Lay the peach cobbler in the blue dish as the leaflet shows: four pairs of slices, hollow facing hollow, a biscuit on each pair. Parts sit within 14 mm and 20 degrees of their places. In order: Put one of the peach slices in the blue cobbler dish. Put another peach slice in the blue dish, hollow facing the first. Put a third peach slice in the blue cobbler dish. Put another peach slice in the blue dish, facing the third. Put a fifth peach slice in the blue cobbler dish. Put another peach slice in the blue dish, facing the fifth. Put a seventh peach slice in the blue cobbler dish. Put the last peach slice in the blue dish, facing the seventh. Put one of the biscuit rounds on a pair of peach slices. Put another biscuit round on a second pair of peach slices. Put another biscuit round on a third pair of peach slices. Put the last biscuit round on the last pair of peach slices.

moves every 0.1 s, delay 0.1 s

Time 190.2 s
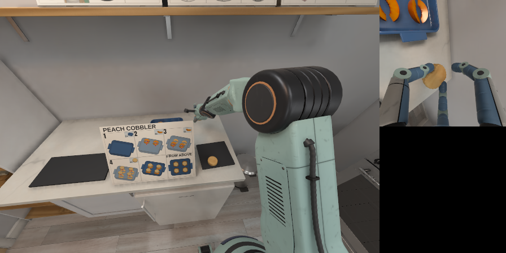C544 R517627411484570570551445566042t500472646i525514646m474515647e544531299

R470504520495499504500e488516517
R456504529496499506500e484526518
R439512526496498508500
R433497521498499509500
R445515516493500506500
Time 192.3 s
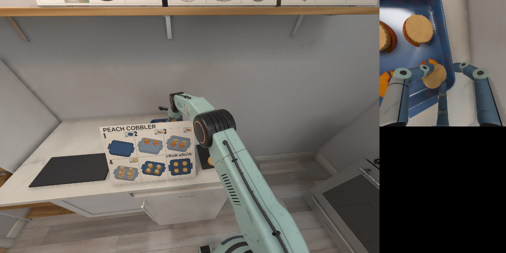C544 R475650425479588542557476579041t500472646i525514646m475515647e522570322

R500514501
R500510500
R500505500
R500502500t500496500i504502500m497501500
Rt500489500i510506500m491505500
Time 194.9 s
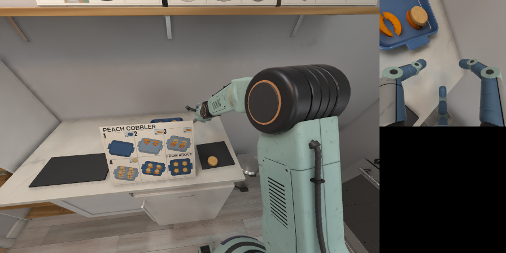C544 R521629405484572567575464556074t500455646i539523646m461522647e545530298

R542506455501507500500
R536510451500506500500
R528514447498505499500
R519517445495503499500
R508522444490500499500
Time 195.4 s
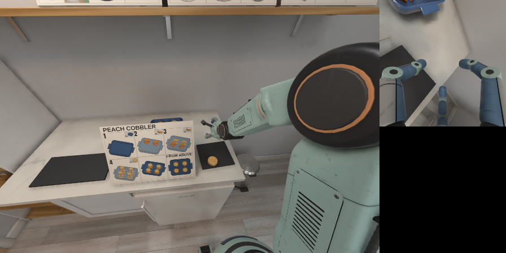C544 R540634378491572569580464548074t500455646i539523646m461522647e552520283

R498526445485498499500
R491526453484497498500
R489525462484497498500
R491520477489498499500
R494514489494498499500
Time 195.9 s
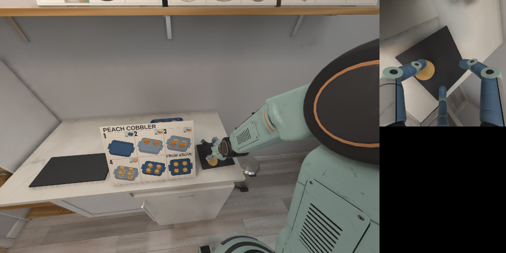C544 R538647352491586550577474558074t500455646i539523646m461522647e552517277

R497508495497499500500
R499504498498500500500
hold
R499500500
hold
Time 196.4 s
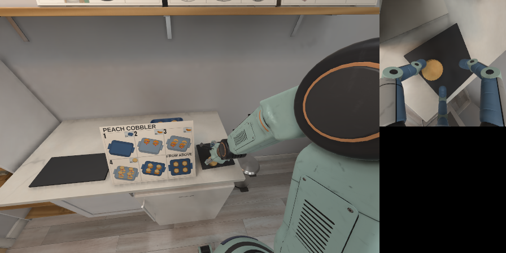C544 R537650350491588546577476560074t500455646i539523646m461522647e551518279

hold
hold
R500501501
R500503501
R499504502
R499505502
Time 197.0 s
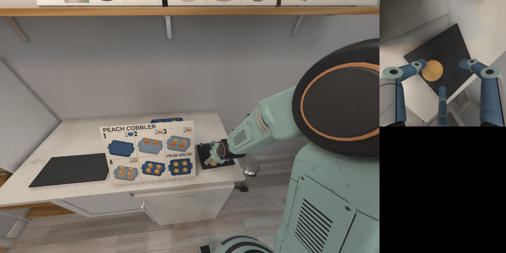C544 R537651350491588546577476560074t500455646i539523646m461522647e551518279

R499505503
R499505503500499500500
R499505502
R499505502
R499505502
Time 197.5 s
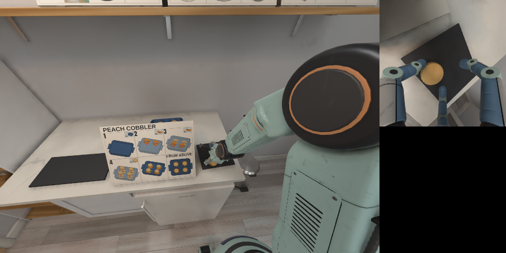C544 R537653351491588546576476560074t500455646i539523646m461522647e550520283

R500505501
R500505500t500501500i499499500m502499500
R500505500t500503500i498499500m503499500
R500506500t500501500m502499500
R500506500i499500500
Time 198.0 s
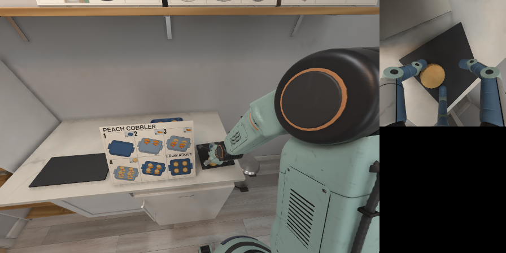C544 R536656352491588546576476560071t500457646i538522646m462522647e549521286

R500505500t500501500i498499500m502499500
R500504500t500501500i500499500m501500500
R500504500i499499500m502499500
R500500500t500501500m499500500
Rm499500500
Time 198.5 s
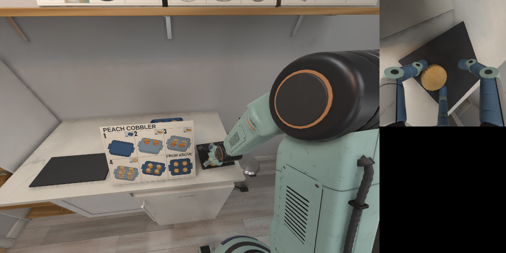C544 R536658352491588546576477560068t500458646i537521646m464521647e549523288

Rm499500500
hold
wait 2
R501500500t500501500i498499500m502499500
hold
Rt500505500i496498500m504497500
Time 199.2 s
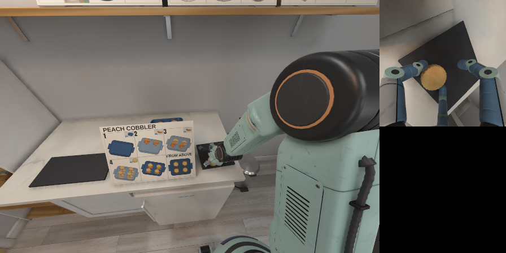C544 R537658352491588546576476560067t500459646i536520647m464521647e549523288

R500499500i496498500m504497500
Rt500505500i496498500m504497500
Rt500501500i498499500m502499500
Rt500501500m502499500
Rt500501500i499499500
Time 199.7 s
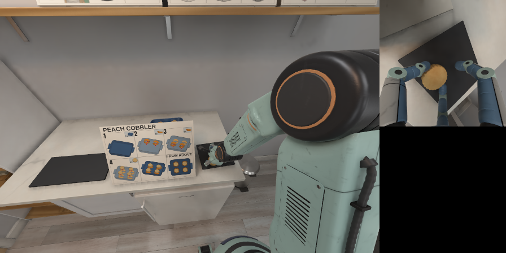C544 R537658352491588546576476560057t500463646i532518647m468518647e549522287

hold
Ri499499500
Rt500501500i499500500m502499500
Ri499500500
R500499500t500501500
R500494501i499499500
R501487502501500500500t500502500
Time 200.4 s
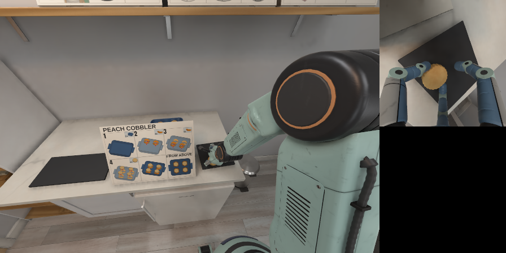C544 R537658352491588546576476560054t500464646i530517647m470517647e549522287

R504475507502501501500
R507465515504502501500i499500500
R511461528506503500500m502499500
R512461540508504500500t500501500i499500500
R507466547507502500500
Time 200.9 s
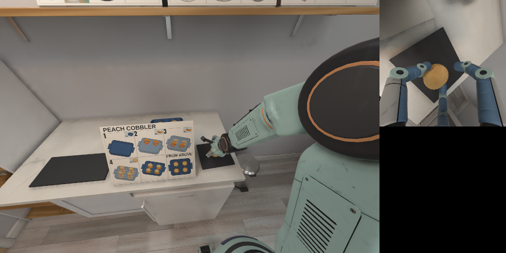C544 R539643359492585552578474557052t500466647i529517646m471517647e552517278

R499472551506500500500
R486480550504497500500t500501500i499499500
R474484550502495500500
R463491544499493500500
R454496538498492500500t500501500
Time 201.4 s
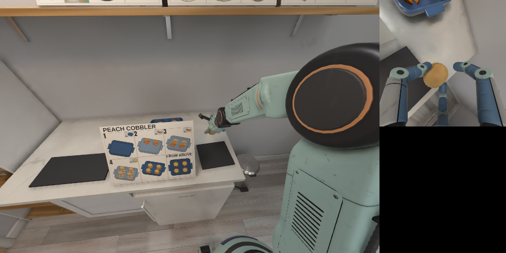C544 R535629386491581558577469556050t500466647i528516646m472517647e551521284

R448501531498491499500
R445505525497490499500
R443510520495490499500t500501500m501499500
R443514514493490499500
R443519509492490498500
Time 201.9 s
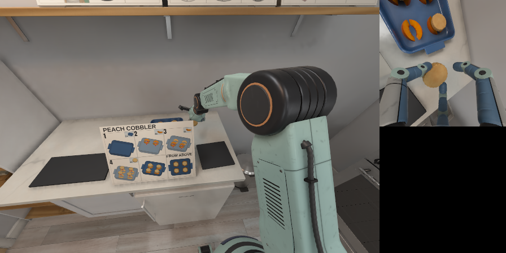C544 R506631402483585550566472570049t500467647i528516646m472517647e540532300

R447523505491491497500t500501500i499500500m501499499
R455526502491492497500
R466525499493494497500
R480520498496497499500m501499500
R492513499498498500500
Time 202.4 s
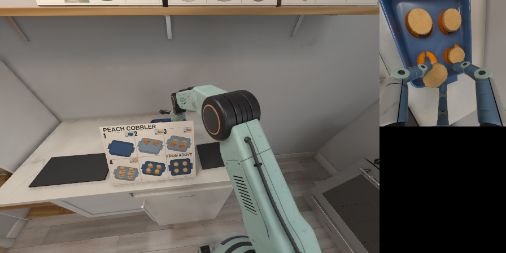C544 R480643404482593533553481583048t500468647i527516646m473516646e526549311

R498507500
R499504500t500501500
hold
hold
Rm501499500
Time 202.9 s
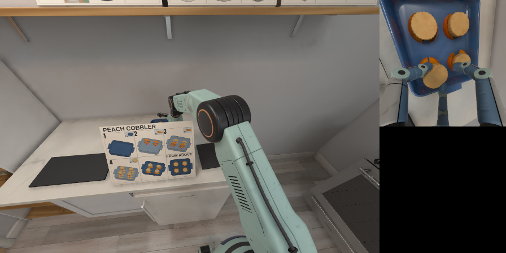C544 R478648404482593531551482584047t500468647i527516646m473516647e524553313

Ri499499500
hold
R500502500t500501500
R501504500
R501509500m501499500
R501512499t500502499
R500514499
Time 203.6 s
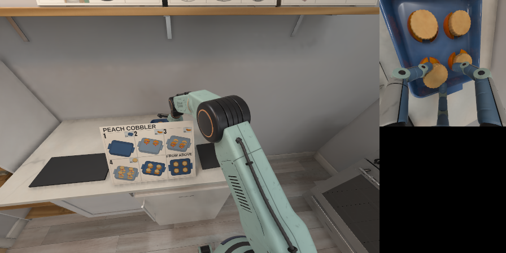C544 R478650404482593531551482584046t500468647i526515646m473516647e524553314

R500514500
R500510500
R500507500
Rt500498500i502501500m499500499
Rt500493501i507504501m494503500
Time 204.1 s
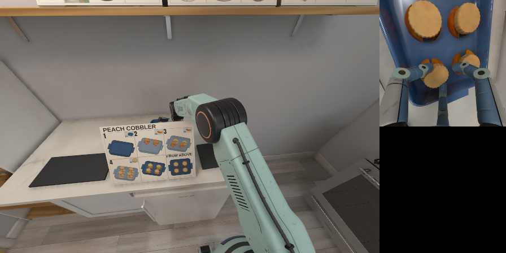C544 R478655403482593531551482584045t500470646i526515646m473516647e524556315

Rt500490500i509505500m491504500
Rt500492500i508504500m492504500
hold
Rm498501500
hold
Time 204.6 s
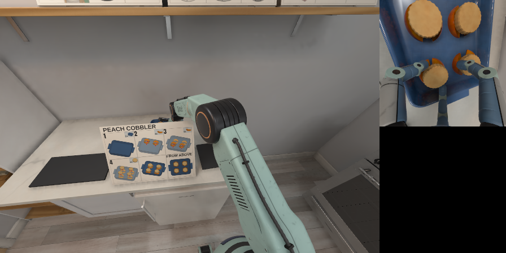C544 R478656404482593531551482584065t500459647i535520647m465520647e524556315

hold
hold
R500494500
R501486501501500500500t500494500i505503500m495503500
R502475501503501501500t500482500i515509500m485509500
R505465502506502503500t500472500i525515500m475515500
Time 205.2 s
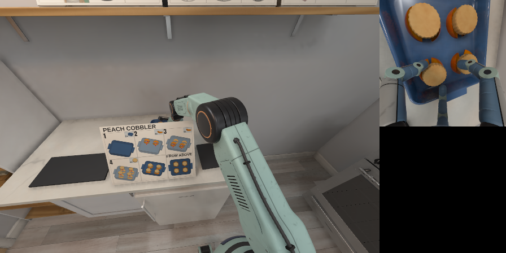C544 R478653404482593531551482584068t500458647i537521647m463521647e524554314

R511457503511503505500t500466500i528516500m472516500
R517455502515504507500i521513499m479512499
R524455500517504508500t500489499i511507499
R530459498516505507500
R535461496513507506500
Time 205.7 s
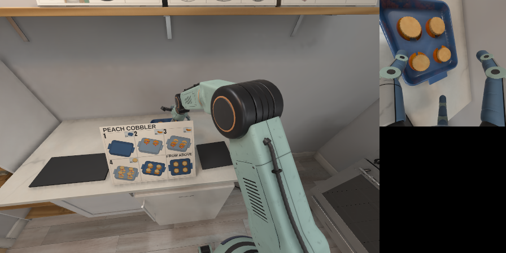C544 R485630406475582552558470576142t500418647i570541647m430540647e532537303

R539465494509507504500
R543468493506508502500
R546473492502509501500
R549476490500509501500
R548480488498509500500
